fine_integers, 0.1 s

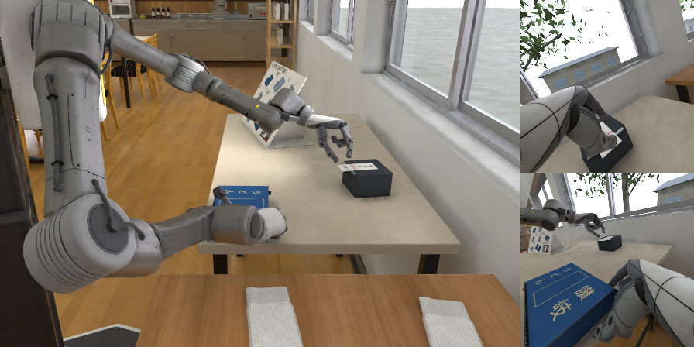R 421 -233 30, 4 70 -71, 99 5 10, 50, tips 11 6 134, 16 96 136, 6 48 81, -10 44 71. L 764 -82 118, 17 -45 -87, -73 53 -42, 10, tips 15 -32 134, 17 -70 135, 7 -47 81, -10 -43 71. Base. Camera 26 -1089 573, 39 83 -39, 90 -43 0
42103,-23291,3034,-17100,-18681,-7996,4981,1125,583,13401,1644,9609,13555,616,4760,8055,-1021,4366,7132,76408,-8152,11837,12874,-27173,7751,1034,1547,-3176,13406,1662,-6978,13517,719,-4682,8059,-1050,-4340,7120,0,0,0

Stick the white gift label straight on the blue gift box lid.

42074,-23271,3024,-17083,-18687,-8000,4979,1106,563,13398,1646,9624,13554,718,4659,8055,-1019,4366,7141,76308,-7710,11195,13613,-25763,10226,1037,1561,-3162,13409,1672,-6963,13508,715,-4681,8065,-1047,-4340,7037,0,0,0
